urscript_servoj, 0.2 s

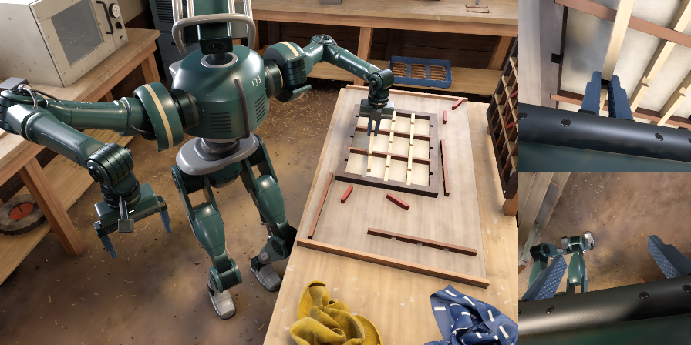R joints -8 118 17 110 -61 87 -155, 370 -387 1071, 0 0 -100, 0 -100 0, 110. L joints 107 128 -111 127 -102 90 134, 184 497 867, 1 -1 -100, 73 68 0, 11. Torso joints 363. Base. Camera 967 -420 1715, -65 36 -67, 52 85 -5
servoj([-0.1465, 2.0650, 0.2910, 1.9148, -1.0714, 1.5166, -2.7012]) # right
rq_move(0) # right
servoj([1.8689, 2.2418, -1.9441, 2.2206, -1.7888, 1.5630, 2.3356]) # left
rq_move(229) # left
set_torso([0.363])
set_base([0.000, 0.000, 0.0000])

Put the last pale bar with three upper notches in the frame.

servoj([1.8651, 2.2424, -1.9569, 2.2170, -1.7954, 1.5493, 2.3334]) # left
rq_move(254) # left
